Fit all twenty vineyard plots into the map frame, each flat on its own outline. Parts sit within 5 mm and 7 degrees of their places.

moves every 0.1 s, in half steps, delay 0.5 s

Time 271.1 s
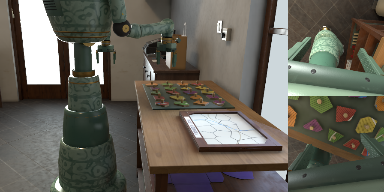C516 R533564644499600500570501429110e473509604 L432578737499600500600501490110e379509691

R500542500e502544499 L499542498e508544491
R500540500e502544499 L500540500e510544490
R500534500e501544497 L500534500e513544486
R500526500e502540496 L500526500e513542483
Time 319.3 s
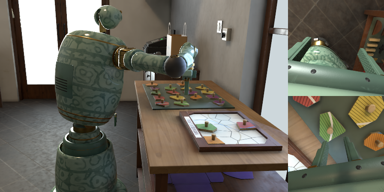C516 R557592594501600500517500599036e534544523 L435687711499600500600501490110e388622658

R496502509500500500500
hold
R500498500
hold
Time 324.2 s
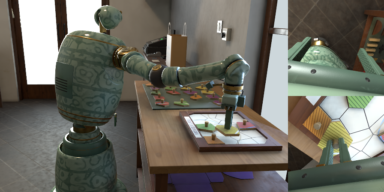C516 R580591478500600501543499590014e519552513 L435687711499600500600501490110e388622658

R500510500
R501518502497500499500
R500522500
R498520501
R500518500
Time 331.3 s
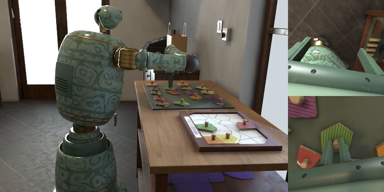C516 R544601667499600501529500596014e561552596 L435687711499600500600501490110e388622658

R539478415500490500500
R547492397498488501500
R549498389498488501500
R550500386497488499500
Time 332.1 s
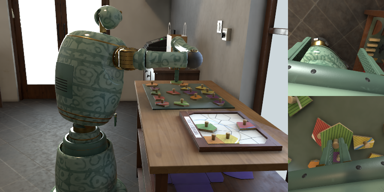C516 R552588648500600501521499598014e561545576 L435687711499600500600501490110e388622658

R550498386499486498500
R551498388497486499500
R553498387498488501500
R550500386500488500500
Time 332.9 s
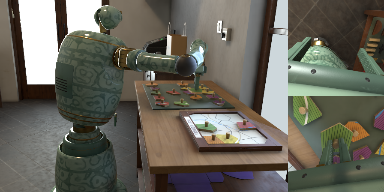C516 R574588601500600501502499600014e545545535 L435687711499600500600501490110e388622658

R551500388500486500500e483502487
R551500388500488500500e494504494
R552500390499488498500
R550502393498486497500
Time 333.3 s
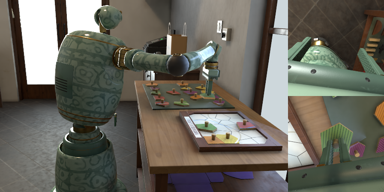C516 R585588577500600501493499600014e536542525 L435687711499600500600501490110e388622658

R543506406497488499500
R536508422497490499500
R525510447499494498500
R516510468499496498500
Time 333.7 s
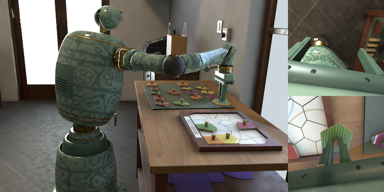C516 R596588554499600501484499599014e532543521 L435687711499600500600501490110e388623658

R508508486
R503508498
R501506502
hold
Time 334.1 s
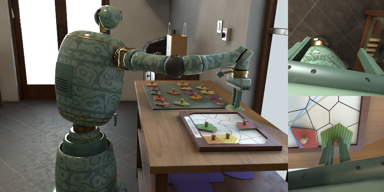C516 R605589534500600501475499597014e534544523 L435687711499600500600501490110e388622658

hold
R498500501
hold
hold
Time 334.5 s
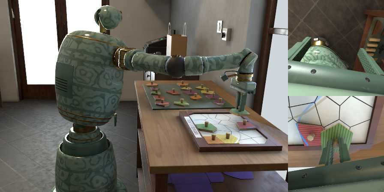C516 R608591529500600500474500596014e535544524 L435687711499600500600501490110e388622658

R498508501
R498518501
R498522501
R497522499
R499518498
R500514500
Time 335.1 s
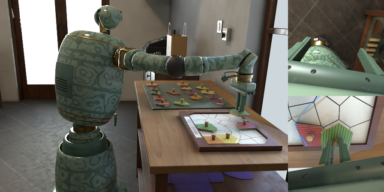C516 R608592529500600500474500596014e535544524 L435687711499600500600501490110e388622658

R500510500
R501510497
R501508497
hold
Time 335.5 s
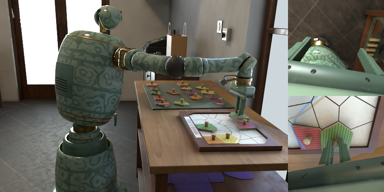C516 R607596530500600500473500596014e535544524 L435687711499600500600501490110e388622658

R500502500
hold
hold
R497500499500500500522
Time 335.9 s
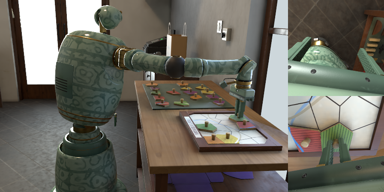C516 R608599529500600500473500596014e535544524 L435687711499600500600501490110e388622658

hold
hold
R500500500
hold
hold
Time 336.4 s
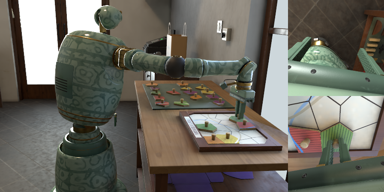C516 R608600529500600500474500596014e535544524 L435687711499600500600501490110e388622658

hold
hold
R500496500
R500488500
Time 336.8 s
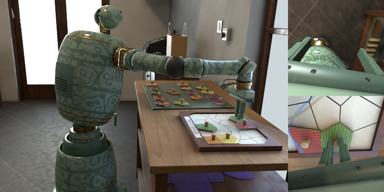C516 R608600529500600500474500596019e535544524 L435687711499600500600501490110e388622658

R498476501
R498464508500498500500
R497458520500496500500
R496462546500494500500
R495470572500490500500
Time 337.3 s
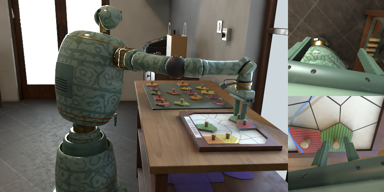C516 R608600529500600500474500596036e535544524 L435687711499600500600501490110e388622658

R493484596500486500500
R492494615500482500500
R490498623500482500500
R489500626500482500500
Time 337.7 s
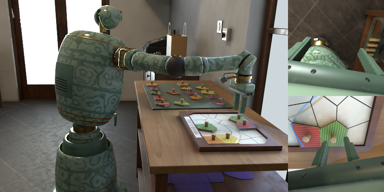C516 R607592532501600500472500596036e535544524 L435687711499600500600501490110e388622658

R488500629501482502500
R490500628501482502500
R490500628502482499500
R490498628502480499500e545502562
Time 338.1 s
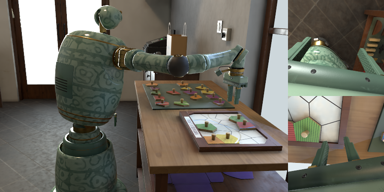C516 R606590554501600500462501592036e537544526 L435687711499600500600501490110e388622658

R490498628500480500500e541500569
R490498628500482500500e542498577
R490500628501482502500
R490498628503482501500
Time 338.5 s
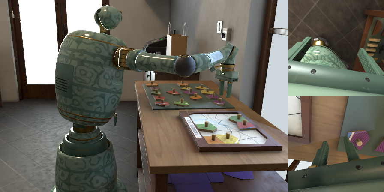C516 R603590580500600500450501587036e545545535 L435687711499600500600501490110e388622658

R489500626502482499500
R487502627502482499500
R489504626502482499500
R490508628502480499500
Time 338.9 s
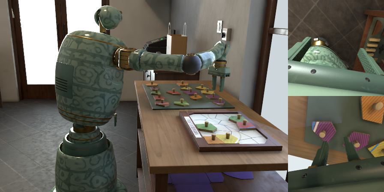C516 R601590607501600499438501579036e554545549 L435687711499600500600501490110e388622658

R490512628500480500500
R490514623500482500500
R490514607502486499500
R492514587501488497500
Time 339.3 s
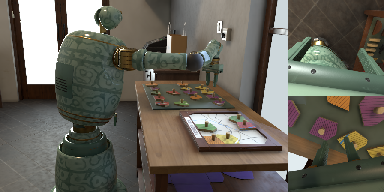C516 R599590634500600500429500570036e561546570 L435687711499600500600501490110e388623658

R496510562501490497500
R498506538502494499500
R500504516
hold
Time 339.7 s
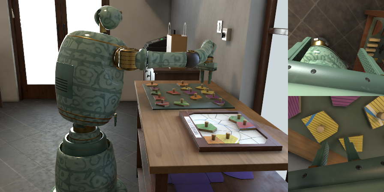C516 R597592661500600500420500560036e561547595 L435687711499600500600501490110e388623658

hold
hold
R501506497
R501516497
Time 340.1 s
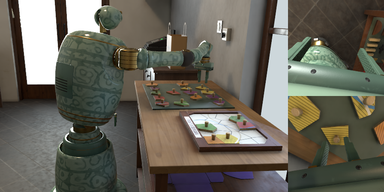C516 R596594672500600500416500555036e557548611 L435687711499600500600501490110e388623658

R499524498
R500526500e499506498
R500522500
R500514500500500500464
hold
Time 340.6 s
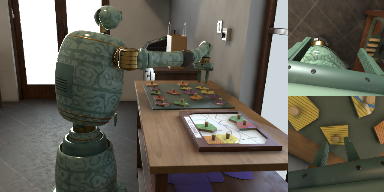C516 R596595673500600501416500555036e557548611 L435687711499600500600501490110e388623658

hold
hold
R497498499
R497486499
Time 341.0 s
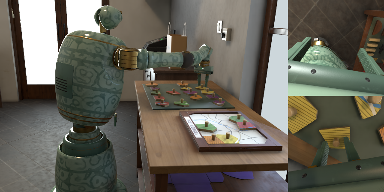C516 R596600673500600501416500555036e557550611 L435687711499600500600501490110e388622658

R499470498
R501452490500506500500
R501444477500512500500
R504448454500524500500
R506462430500536500500
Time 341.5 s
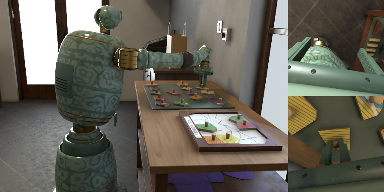C516 R596601673500600500416500555014e556550611 L435687711499600500600501490110e388622658

R507478404500550500500
R508492385498560501500
R509498375499564503500
R508500373499566503500
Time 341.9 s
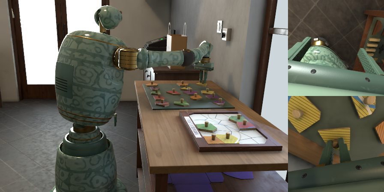C516 R596593671501600501419500558014e558546609 L435688711499600500600501490110e388622658

R507500372498568501500
R509500371498568501500
R509498371500568500500
R509498371501568502500
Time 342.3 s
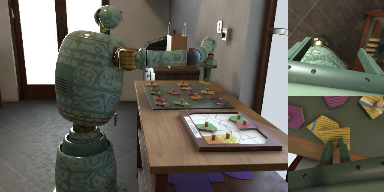C516 R598588652501600501443500582014e562544589 L435687711499600500600501490110e388622658

R508500373499568503500
R508500373498568501500
R509500375497566499500
R509498375500566500500
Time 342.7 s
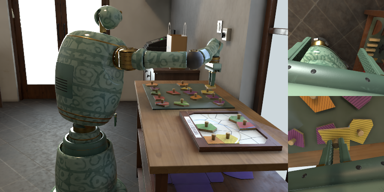C516 R600588626501600500487500599014e560543565 L435687711499600500600501490110e388622658

R509498375500566500500
R508500373500566500500
R508502373498566501500
R509502378498564501500
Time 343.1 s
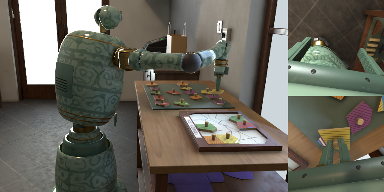C516 R602588599500600501536499593014e552543546 L435687711499600500600501490110e388622658

R507504395500556500500
R505508412499546498500e480508477
R504510438499532498500e488508486
R504510463498520501500e493504492
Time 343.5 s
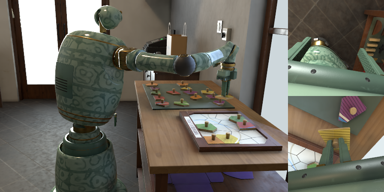C516 R604588573500600501575499566014e544544533 L435687711499600500600501490110e388622658

R502508483500510500500e498500497
R500508496e499502498
hold
R498504501
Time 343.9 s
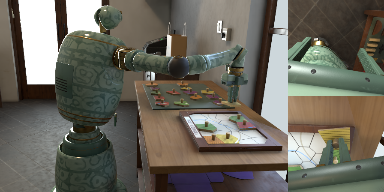C516 R606589550500600501596499530014e537545526 L435687711499600500600501490110e388623658

hold
hold
R500498500
hold
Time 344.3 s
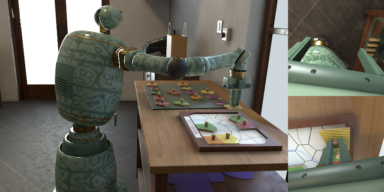C516 R606591545501600501598499520014e536546525 L435687711499600500600501490110e388623658

R500500500497500499500
R499510503489500497500
R498518504482500497500
R498522501484502496500
R498522501
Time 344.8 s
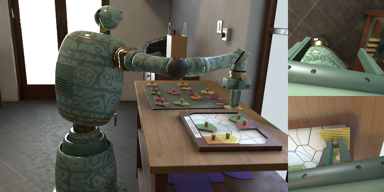C516 R606592545501600501598499520014e536546525 L435687711499600500600501490110e388623658

R500520500497500499500
R500514500
R500512500
R499512503
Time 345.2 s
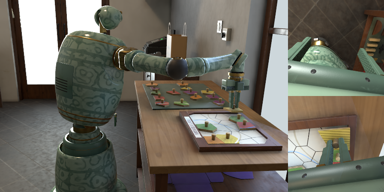C516 R606595546502600492598499520014e536546525 L435687711499600500600501490110e388623658

R499512505
R498510508
hold
hold
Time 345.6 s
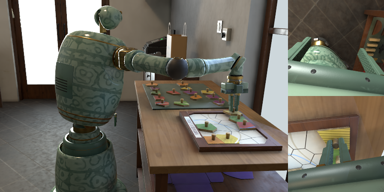C516 R606598545503599489598499520014e536546525 L435687711499600500600501490110e388623658

R499494507498500501500
R499482505496500500500
R499480503487500498500
R500490496482500497500
R501500495486500496500
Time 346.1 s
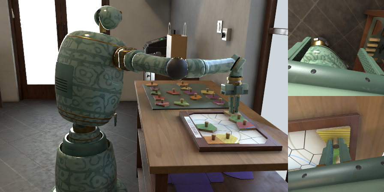C516 R606599544504599489598498520014e536546525 L435687711499600500600501490110e388623658

R501504497495500499500
R497506499
R498510501
R500512500
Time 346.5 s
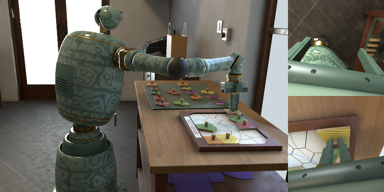C516 R606597546504599484598499520014e537546526 L435688711499600500600501490110e388623658

R500510500
R500506500
R500504500
hold
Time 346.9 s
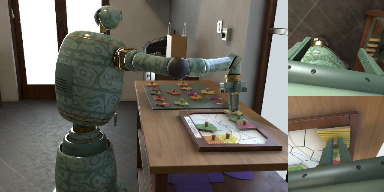C516 R606598545505597478598499520014e537546526 L435687711499600500600501490110e388623658

hold
hold
R500502500500500500522
hold
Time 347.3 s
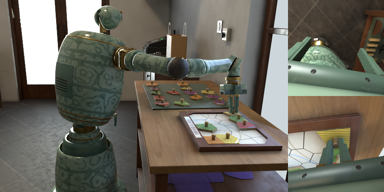C516 R606600545505597478598499520014e537546526 L435687711499600500600501490110e388623658

hold
hold
R497492499
R497482499
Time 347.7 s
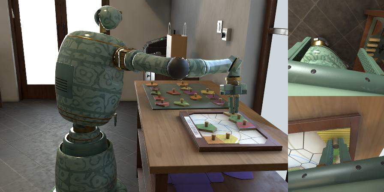C516 R606600545505597478598499520014e537546526 L435687711499600500600501490110e388623658

R499468505500498500500
R499458514500496500500
R498458533503492501500
R498464557503486501500
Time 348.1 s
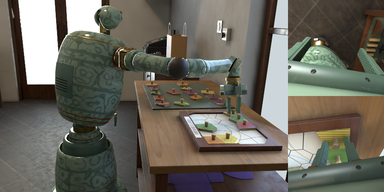C516 R606600545505597478598499520036e537546526 L435687711499600500600501490110e388623658

R495476584505478501500
R494490607506472503500
R492498620506470503500
R492500627506470503500
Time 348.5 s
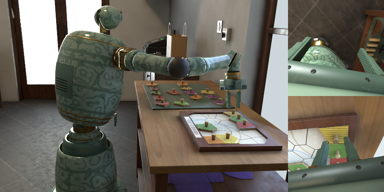C516 R606594547506597478598499522036e538546526 L435687711499600500600501490110e388623658

R490500628509468504500e540492551
R491500625509468504500e539488556
R490498623507468505500
R491500625507468505500
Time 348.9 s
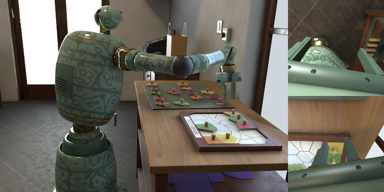C516 R605590565508598483593499538036e542545531 L435687711499600500600501490110e388623658

R490504628507468505500
R489506626507468505500
R489510626506468506500
R491512625506468506500
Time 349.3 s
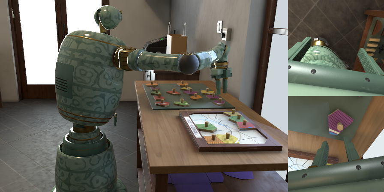C516 R603590592508599490582499558036e550544542 L435687711499600500600501490110e388622658

R490514616506470506500
R492514599505474504500
R493512573505482504500
R494508547504488502500
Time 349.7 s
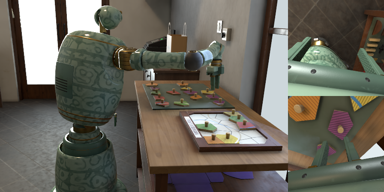C516 R601591619505600496566500575036e558543558 L435687711499600500600501490110e388623658

R498504524
R500500509
hold
hold
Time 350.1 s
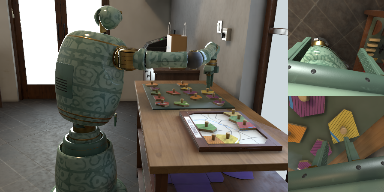C516 R599594642501600499549500587036e562544578 L435687711499600500600501490110e388623658

hold
hold
R499508498
R499518498
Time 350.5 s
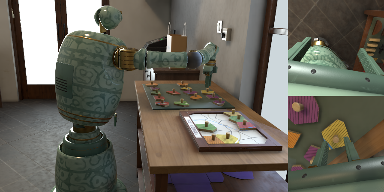C516 R599595647500600500546499589036e562545584 L435687711499600500600501490110e388623658

R500526500
R500526500
R500520500
R499514498500500500464
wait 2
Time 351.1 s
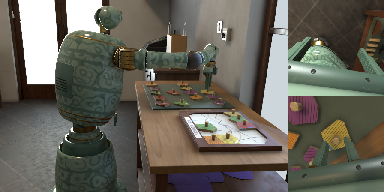C516 R599597647501600500546499589036e562546583 L435687711499600500600501490110e388623658

hold
R500498500
R500486500
R499472498
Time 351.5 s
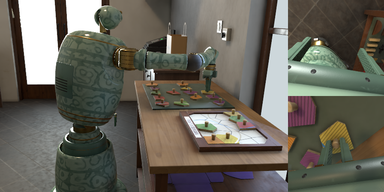C516 R599601647500600500546499589015e562549583 L435687711499600500600501490110e388623658

R495452491500506500500e499470489
R493442479500514500500
R486448455500526500500
R481462430500540500500
R474478406500558500500
R469490389499570503500
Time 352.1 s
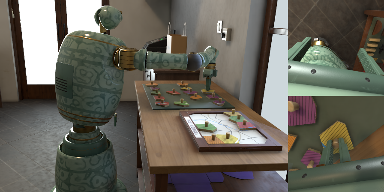C516 R599599646501600500546499589014e562547583 L435687711499600500600501490110e388623658

R466498379499574503500
R465500375499576503500
R465500375499576503500
R465500375499576503500
